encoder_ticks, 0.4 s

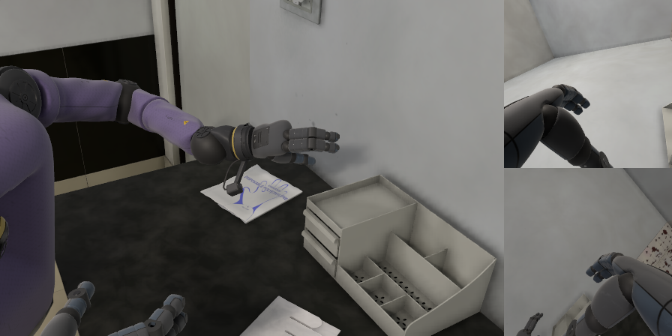R joints 39 24 -16 132 -132 52 -95, 511 -77 1063, 10 99 -6, 99 -10 10, 83, tips 17 -11 104, 26 92 107, 7 92 107. L joints 26 68 -22 118 -44 -34 64, 611 401 986, 90 38 -22, -41 55 -73, 83, tips 17 11 104, 26 -92 107, 7 -92 107. Torso joints 226. Camera 728 -387 1435, -25 82 -52, 96 29 1
2489,2316,1863,3551,548,2639,968,83,17,-11,104,26,92,107,7,92,107,2339,2823,1795,3393,1550,1658,2773,83,17,11,104,26,-92,107,7,-92,107,226

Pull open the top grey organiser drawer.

2489,2317,1863,3551,548,2639,968,83,17,-11,104,26,92,107,7,92,107,2532,2905,1577,3362,1758,1790,2465,83,17,11,104,26,-92,107,7,-92,107,226
